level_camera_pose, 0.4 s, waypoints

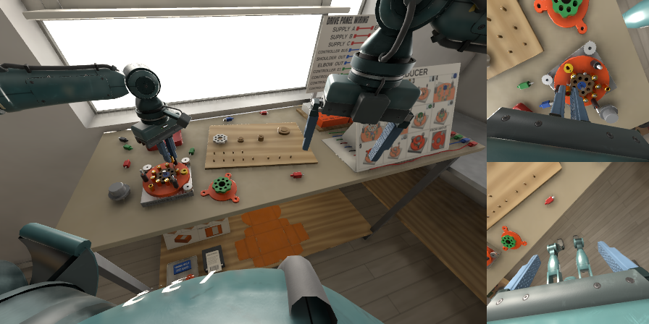R 181 207 260, 0 100 0, 97 0 -26, 110. L -212 337 386, 0 100 0, -55 0 -84, 11. Base. Camera 426, 0 68 73, 100 0 0
R545552315500600500597500474110 L447584346500600500445500416011 B500500500

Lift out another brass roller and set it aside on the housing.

L438579347500600500445500416008
